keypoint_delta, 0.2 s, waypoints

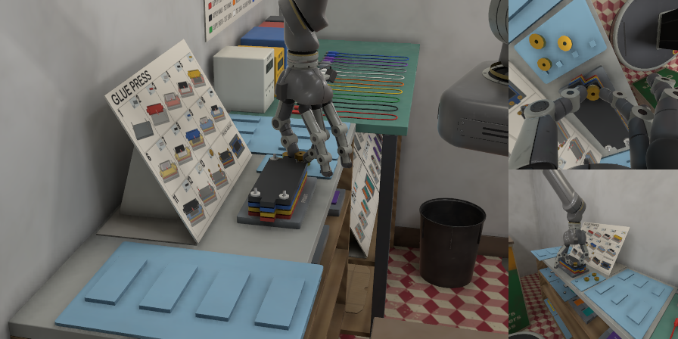R 90 537 1352, 0 100 0, 69 0 -73, 18, tips 0 -22 175, 30 94 176, 0 19 177, -30 96 176. Base. Camera 616, 0 39 92, 100 1 0

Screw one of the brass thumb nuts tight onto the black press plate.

R500500500519499495481499506t500519492m500471486r500500500 B500500500
